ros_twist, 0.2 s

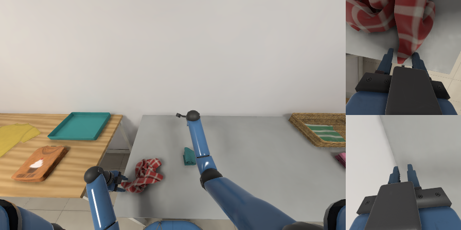R 733 -127 985, 63 -6 -77, -77 8 -64, 23. L 349 297 821, 10 -32 -94, -99 0 -10, 50. Base. Head 0 42. Camera 114 0 1601, 74 0 -67, 0 -100 0

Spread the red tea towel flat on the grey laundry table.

right_twist: {linear: {x: 0.000, y: 0.000, z: 0.000}, angular: {x: 0.00, y: 0.00, z: 0.00}}
right_gripper: {position: 0.023}
left_twist: {linear: {x: 0.000, y: 0.000, z: -0.003}, angular: {x: -0.04, y: 0.00, z: 0.00}}
left_gripper: {position: 0.010}
cmd_vel: {linear: {x: 0.000, y: 0.000}, angular: {z: 0.00}}
head: {pan: 0.00, tilt: 0.00}
